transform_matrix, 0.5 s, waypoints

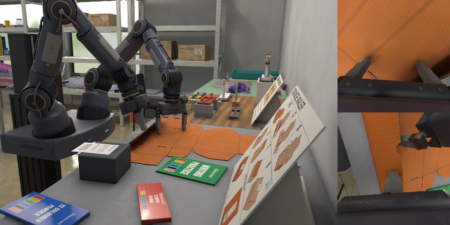R 411 -53 872, 37 1 -93, 93 2 37, 0. L 489 64 835, 0 0 -100, -69 -72 0, 110. Base. Camera 838 -1050 1195, -30 92 -24, 95 31 1
right matrix: -0.023 0.927 0.373 0.411 1.000 0.023 0.005 -0.053 -0.004 0.373 -0.928 0.872; gripper: 0.000
left matrix: 0.725 -0.689 0.001 0.489 -0.689 -0.725 0.000 0.064 0.001 -0.001 -1.000 0.835; gripper: 0.110
base: 0.000 0.000 0.000

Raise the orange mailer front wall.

right matrix: -0.032 0.926 0.377 0.396 0.999 0.030 0.012 -0.054 0.000 0.377 -0.926 0.882
left matrix: 0.728 -0.685 -0.003 0.488 -0.685 -0.728 0.004 0.065 -0.005 -0.001 -1.000 0.831
base: -0.001 0.000 0.001
